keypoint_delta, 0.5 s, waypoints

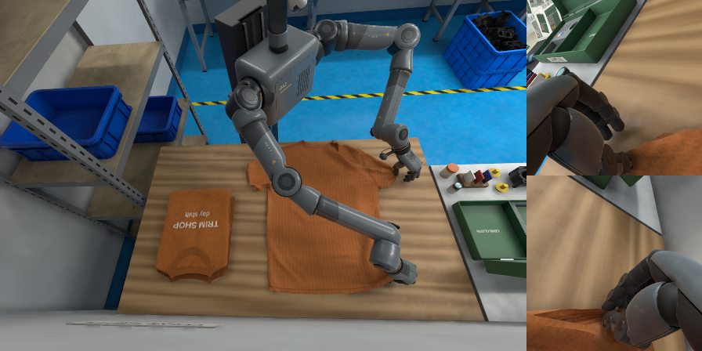R 390 936 109, -3 100 1, 95 3 -32, 0, tips 17 44 121, 24 58 125, 6 55 124, -13 50 121. L 518 934 486, 3 100 -3, -81 4 59, 25, tips 17 -26 124, 25 -67 124, 6 -68 125, -14 -67 121. Base. Camera 957, -7 87 48, 100 8 0

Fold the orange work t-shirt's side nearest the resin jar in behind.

R502500499497499503497500503t505531481i498474488m500488494r500501500 L494461516503500501491501500t500500500i500499500m500500500r500500500
